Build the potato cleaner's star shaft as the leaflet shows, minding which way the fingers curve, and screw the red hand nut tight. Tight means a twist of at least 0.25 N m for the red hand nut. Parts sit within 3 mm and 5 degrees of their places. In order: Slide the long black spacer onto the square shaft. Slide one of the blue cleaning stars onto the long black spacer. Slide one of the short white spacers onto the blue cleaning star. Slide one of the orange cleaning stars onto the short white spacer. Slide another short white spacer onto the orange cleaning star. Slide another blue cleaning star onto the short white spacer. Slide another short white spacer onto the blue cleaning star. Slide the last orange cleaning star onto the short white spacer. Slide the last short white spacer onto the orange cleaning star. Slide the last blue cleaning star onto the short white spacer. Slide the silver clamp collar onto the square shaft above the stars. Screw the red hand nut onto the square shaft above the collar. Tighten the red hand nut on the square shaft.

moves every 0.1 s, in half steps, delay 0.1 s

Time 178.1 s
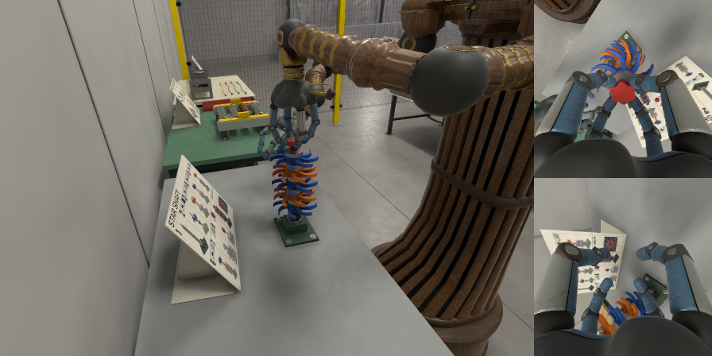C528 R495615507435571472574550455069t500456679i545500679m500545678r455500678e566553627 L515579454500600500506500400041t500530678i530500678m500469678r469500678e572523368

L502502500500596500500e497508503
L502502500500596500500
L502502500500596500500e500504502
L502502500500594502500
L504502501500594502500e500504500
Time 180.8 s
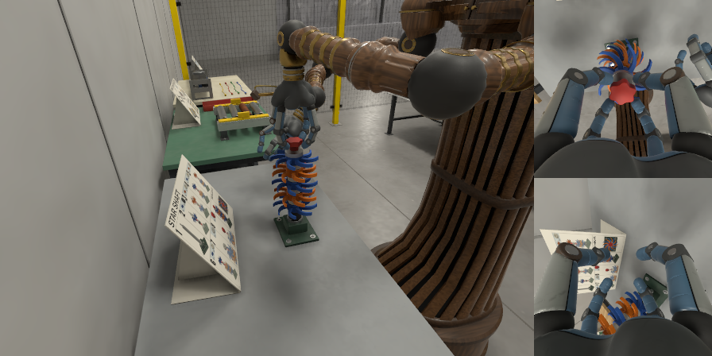C528 R495615507435571472574550455069t500456679i545500679m500545678r455500678e566553627 L515580455500600500414500550061t500540678i540500678m500459678r460499678e572525368

L503498497500404500500
L503498497500404500500e500496502
L502498499500404500500
L502498499500404500500e497496505
L502498499500406500500
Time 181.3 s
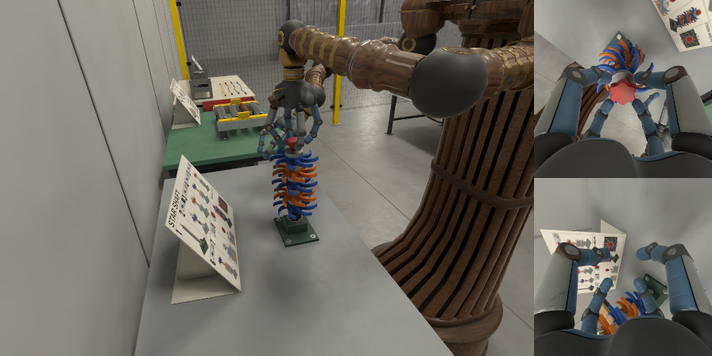C528 R495615507435571472574550455069t500456679i545500679m500545678r455500678e566553627 L515580454500600500408500462062t500541678i541500678m500459678r459499678e572524368

L502498499500406500500e500500500
L502500499500404500500
L503500497500404500500e500502500
L504498499502404500500
L504496499502404500500e500500500
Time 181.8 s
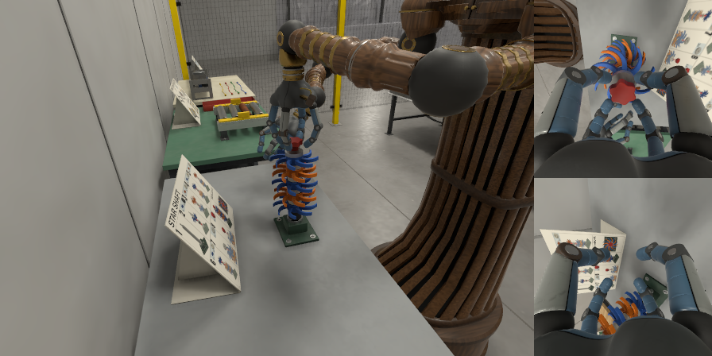C528 R495615507435571472574550455069t500456679i545500679m500545678r455500678e566553627 L515579454500600500474500404062t500541678i541500678m500459678r459499678e572524368

L502498499500406498500
L502498499500406498500e497498505
L502500499500404500500
L502498499500404500500e500498500
L504498499500406500500
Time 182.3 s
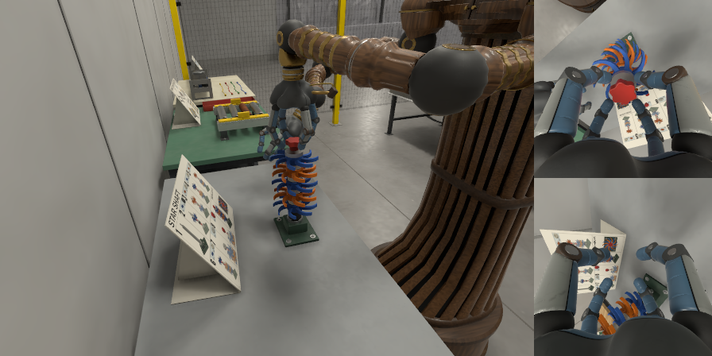C528 R495615507435571472574550455069t500456679i545500679m500545678r455500678e566553627 L515579454500600500560500420062t500541678i541500678m500459678r459499678e572523368

L502498499500406500500e500498500
L502498499502404500500
L502498499502404500500e500498500
L504498499500404500500
L502498499500404500500e500498500
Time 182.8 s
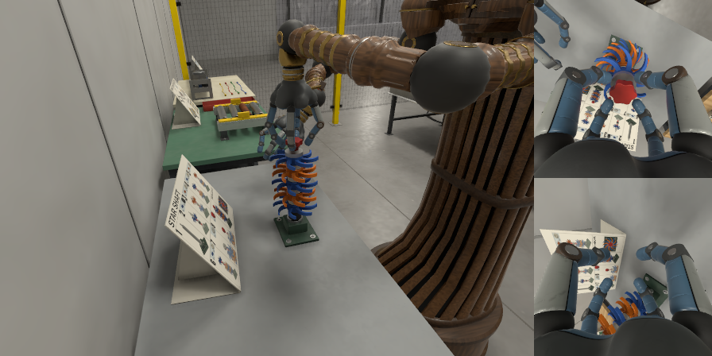C528 R495615507435571472574550455069t500456679i545500679m500545678r455500678e566553627 L515579454500600500600500499062t500541678i541500678m500459678r459499678e572522368

L502498499502406500500
L503498497502406500500e500494502
L502498499500404500500
L502498499500404500500
L502498499500406500500e500494500
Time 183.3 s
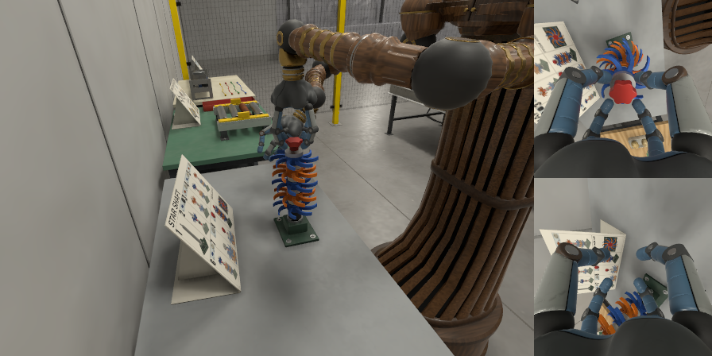C528 R495615507435571472574550455069t500456679i545500679m500545678r455500678e566553627 L515579455500600500562500579062t500541678i541500678m500459678r459499678e572521368

L505500497500406500500
L503498497502404500500
L502498499502404500500e500498500
L502498499500410500500
L504498499500442500500
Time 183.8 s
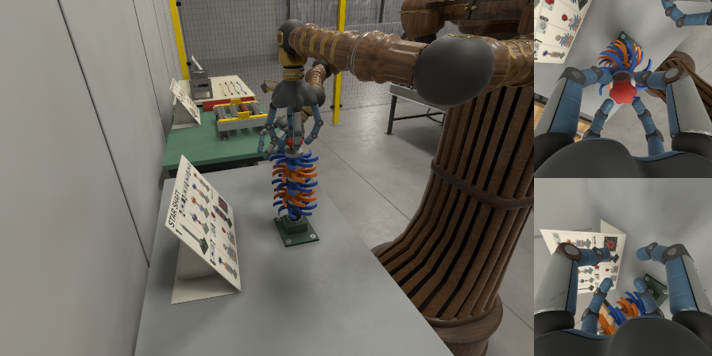C528 R495615507435571472574550455069t500456679i545500679m500545678r455500678e566553627 L515579454500600500477500597062t500541678i541500678m500459678r459499678e572519367

L504498499500478500500
L502498499
hold
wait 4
L503498497
hold
